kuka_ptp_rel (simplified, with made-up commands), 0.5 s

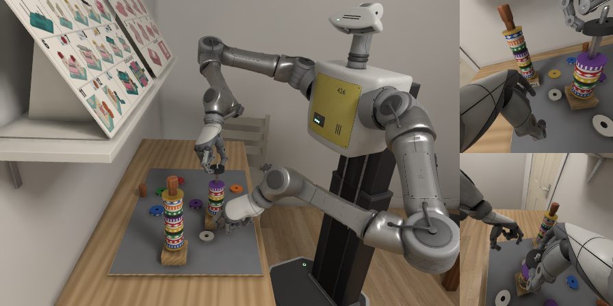R joints 90 55 -99 127 50 -36 87, 549 6 1084, -20 27 -94, 85 53 -3, 28, tips 15 19 123, 17 78 123, 7 49 68, -11 47 60. L joints 36 57 -57 129 32 -62 79, 550 140 965, -9 -33 -94, -99 13 4, 39, tips 13 -13 128, 16 -89 129, 7 -47 80, -11 -43 71. Torso joints 811. Base. Camera 882 816 1569, -38 -82 -44, -92 40 5

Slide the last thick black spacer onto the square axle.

R: PTP_REL {A1 -6.64, A2 -2.59, A3 -0.19, A4 -2.75, A5 -7.55, A6 -0.06, A7 1.45}
R: GRIP(12.6)
L: PTP_REL {A1 -0.54, A2 -0.30, A3 -0.23, A4 -0.48, A5 -0.70, A6 0.46, A7 -0.15}
L: GRIP(39.0)
SET_torso({t1 5.8})
